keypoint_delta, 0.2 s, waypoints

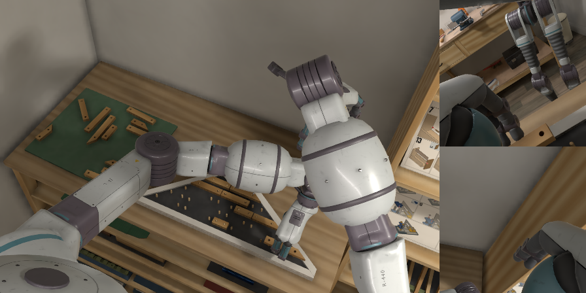R 265 823 728, 0 100 0, 78 0 62, 119, tips 21 -14 152, 30 130 154, 6 130 155. L 233 1310 691, -2 100 0, 43 1 90, 19, tips 22 -38 153, 34 -77 155, 9 -77 155. Base. Camera 1391, 3 78 63, 100 -3 0

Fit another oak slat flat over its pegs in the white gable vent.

R500500500 L501501502493500486506500513t501496499i500501499m500501499 B500500500
